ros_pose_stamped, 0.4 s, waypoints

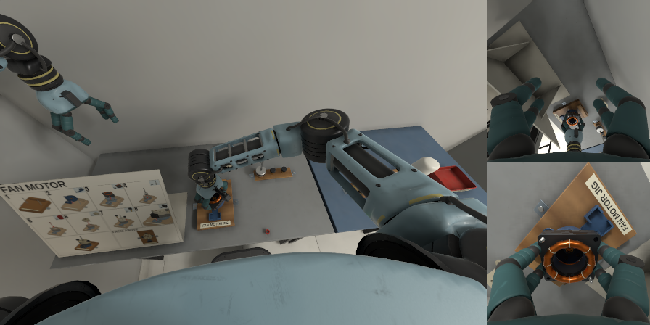R 363 74 863, 0 0 -100, -70 72 0, 63, tips 19 -39 131, 19 41 131, -19 40 131, -19 -39 131. L 519 370 1109, 0 0 -100, 85 -53 0, 78, tips 19 47 131, 19 -47 131, -19 -47 131, -19 48 131. Base. Head -8 57. Camera 124 -7 1452, 53 -8 -84, -14 -99 0
right_pose: {position: {x: 0.3633, y: 0.0738, z: 0.8635}, orientation: {x: 0.377, y: -0.926, z: -0.001, w: 0.000}}
right_gripper: {position: 0.0634}
right_thumb: {thumb_x: 0.0192, thumb_y: -0.0388, thumb_z: 0.1306}
right_index: {index_x: 0.0186, index_y: 0.0409, index_z: 0.1312}
right_middle: {middle_x: -0.0186, middle_y: 0.0405, middle_z: 0.1312}
right_ring: {ring_x: -0.0186, ring_y: -0.0387, ring_z: 0.1311}
left_pose: {position: {x: 0.5190, y: 0.3700, z: 1.1090}, orientation: {x: 0.875, y: 0.484, z: -0.001, w: 0.001}}
left_gripper: {position: 0.0784}
left_thumb: {thumb_x: 0.0187, thumb_y: 0.0472, thumb_z: 0.1312}
left_index: {index_x: 0.0186, index_y: -0.0474, index_z: 0.1315}
left_middle: {middle_x: -0.0186, middle_y: -0.0474, middle_z: 0.1308}
left_ring: {ring_x: -0.0186, ring_y: 0.0478, ring_z: 0.1311}
base: {forward: 0.0000, left: 0.0000, turn_left: 0.000}
head: {pan: -0.139, tilt: 0.998}

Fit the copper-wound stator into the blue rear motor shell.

right_pose: {position: {x: 0.3628, y: 0.0740, z: 0.8588}, orientation: {x: 0.377, y: -0.926, z: -0.001, w: -0.001}}
right_gripper: {position: 0.0635}
right_thumb: {thumb_x: 0.0192, thumb_y: -0.0411, thumb_z: 0.1306}
right_index: {index_x: 0.0186, index_y: 0.0430, index_z: 0.1312}
right_middle: {middle_x: -0.0186, middle_y: 0.0427, middle_z: 0.1312}
right_ring: {ring_x: -0.0186, ring_y: -0.0410, ring_z: 0.1311}
left_pose: {position: {x: 0.5187, y: 0.3698, z: 1.1093}, orientation: {x: 0.875, y: 0.484, z: 0.000, w: 0.001}}
left_gripper: {position: 0.0792}
left_thumb: {thumb_x: 0.0187, thumb_y: 0.0477, thumb_z: 0.1309}
left_index: {index_x: 0.0186, index_y: -0.0476, index_z: 0.1310}
left_middle: {middle_x: -0.0186, middle_y: -0.0478, middle_z: 0.1308}
left_ring: {ring_x: -0.0186, ring_y: 0.0475, ring_z: 0.1306}
